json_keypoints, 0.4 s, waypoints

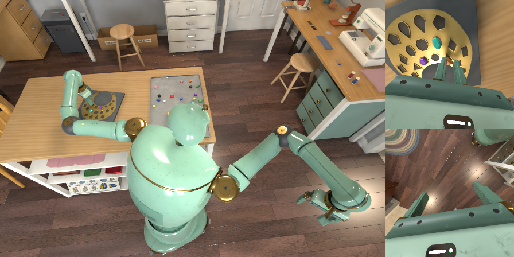R 258 -565 193, 0 0 -100, 0 100 0, 110. L 177 726 47, 2 0 -100, 4 100 1, 17. Base. Camera -139 -261 1009, 45 30 -84, 56 -83 0
{"right": {"points": [258.0, -565.3, 313.2, 257.7, -630.4, 193.3, 257.7, -500.4, 193.2]}, "left": {"points": [174.7, 725.9, 167.0, 178.0, 744.8, 47.2, 176.4, 708.0, 47.0]}, "base": [0.0, 0.0, 0.000]}

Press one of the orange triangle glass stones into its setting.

{"left": {"points": [176.8, 725.0, 160.1, 178.9, 739.4, 40.1, 177.9, 710.5, 40.1]}, "base": [0.1, -0.1, 0.000]}
